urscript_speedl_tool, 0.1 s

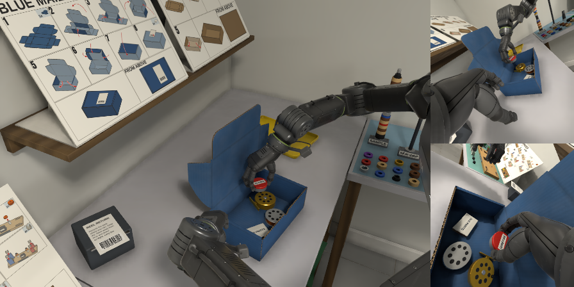R 126 634 776, 1 100 0, -95 1 -32, 35, tips 12 15 104, 20 61 105, 5 63 105, -8 36 47, -18 35 43. L 18 597 539, 19 95 24, -7 26 -96, 60, tips 13 -3 104, 18 -75 105, 3 -76 105, -11 -77 102, -23 -78 91. Base. Camera 1507, 0 54 84, 100 0 0

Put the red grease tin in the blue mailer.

speedl(in_tool([0.032, 0.072, 0.162, -0.01, 0.00, -0.07]), a=5) # right
rq_move(192) # right
set_thumb([0.000, 0.000, 0.000]) # right
set_index([0.000, 0.000, 0.000]) # right
set_middle([0.000, 0.000, 0.000]) # right
set_ring([0.000, 0.000, 0.000]) # right
set_little([0.000, 0.000, 0.000]) # right
speedl(in_tool([0.000, 0.000, 0.000, 0.00, 0.00, 0.00]), a=5) # left
rq_move(65) # left
set_thumb([0.000, 0.000, 0.000]) # left
set_index([0.000, 0.000, 0.000]) # left
set_middle([0.000, 0.000, 0.000]) # left
set_ring([0.000, 0.000, 0.000]) # left
set_little([0.000, 0.000, 0.000]) # left
set_base([0.000, 0.000, 0.00])
